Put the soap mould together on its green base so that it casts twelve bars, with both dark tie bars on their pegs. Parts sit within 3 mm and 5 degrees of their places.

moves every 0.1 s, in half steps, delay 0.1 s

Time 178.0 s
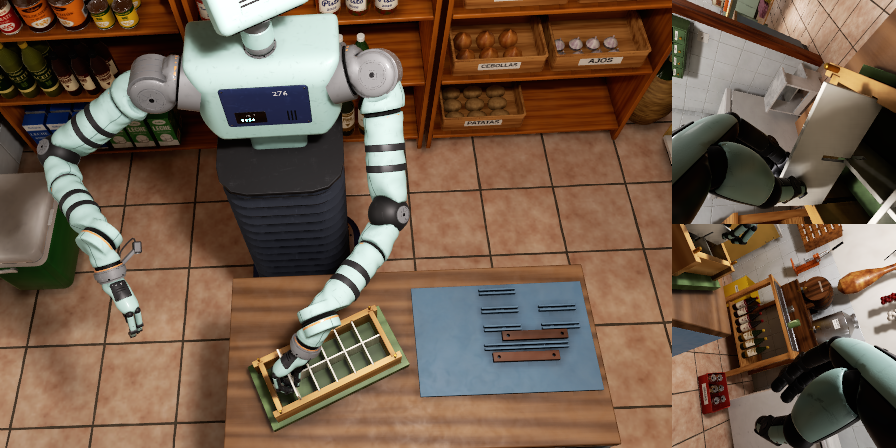C563 R377827354486591461559476423024t513521605i518557605m503557605e329800449 L464848326514592463591503542000t513468605i518455605m503455605e518809411

L503520504
L502520501
L502514501
hold
L503500504
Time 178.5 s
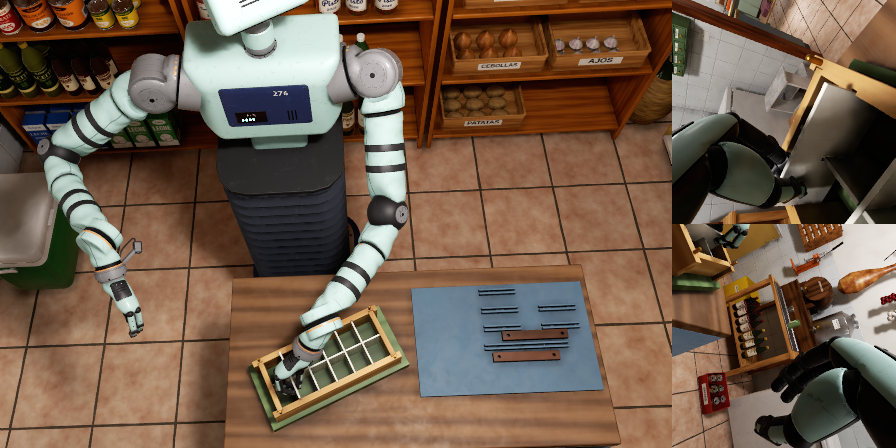C563 R377827354486591461559476423024t513521605i518557605m503557605e329800449 L464853326514592463591504542000t513468605i518456605m503455605e518810412

L503500504
L503500504
L501500503
L501500503
L502500501
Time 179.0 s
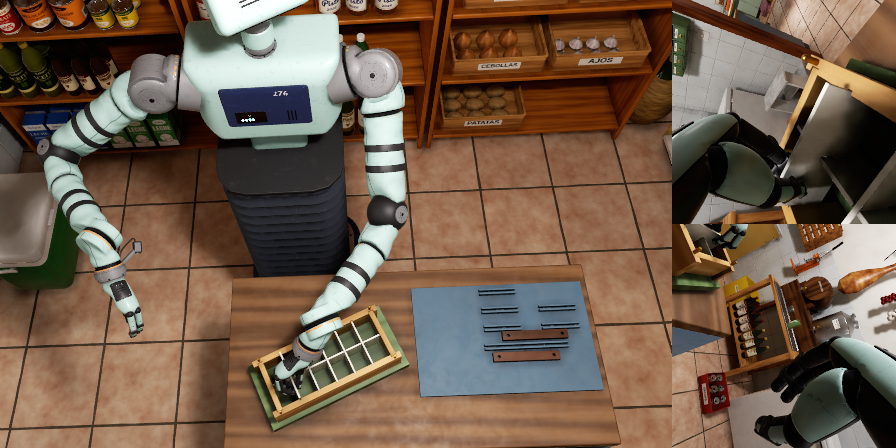C563 R377827354486591461559476423024t513521605i518557605m503557605e329800449 L464854326514592463591504542000t513468605i518456605m503455605e518811412

L502500501
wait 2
Lt502491496m500502499
L501498503
L501510503
L501522503
